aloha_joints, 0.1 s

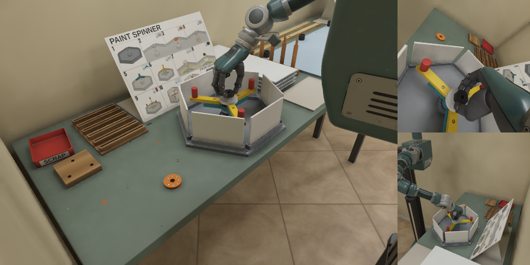R joints 74 79 -104 101 118 -35 -62, 440 -301 106, 0 1 -100, 50 87 1, 26, tips 17 26 124, 24 66 125, 7 68 125, -10 43 56, -22 41 51. Torso joints 859. Base. Camera 58 377 529, 48 -64 -60, -82 -57 -5
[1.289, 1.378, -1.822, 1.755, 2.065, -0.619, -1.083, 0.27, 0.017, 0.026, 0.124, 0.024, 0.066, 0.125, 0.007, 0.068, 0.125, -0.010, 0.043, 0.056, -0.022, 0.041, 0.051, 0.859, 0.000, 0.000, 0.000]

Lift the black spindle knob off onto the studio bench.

[1.257, 1.259, -1.733, 1.562, 2.215, -0.972, -1.563, 0.12, 0.015, 0.050, 0.116, 0.022, 0.053, 0.122, 0.006, 0.055, 0.120, -0.011, 0.043, 0.055, -0.022, 0.041, 0.051, 0.859, 0.000, 0.000, 0.000]
